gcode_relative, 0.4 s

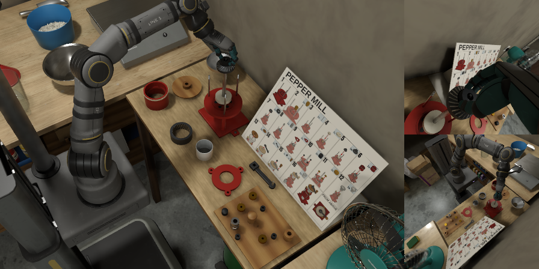R 554 57 296, 17 -1 -99, 42 -90 8, 21, tips 12 23 104, 18 55 105, 3 59 105. Base. Camera -2 -683 1183, 31 49 -81, 84 -54 0

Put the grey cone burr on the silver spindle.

G91 G1 X-0.7 Y-0.4 Z-17.8 A4.0 B-8.6 C-0.2 S6.3
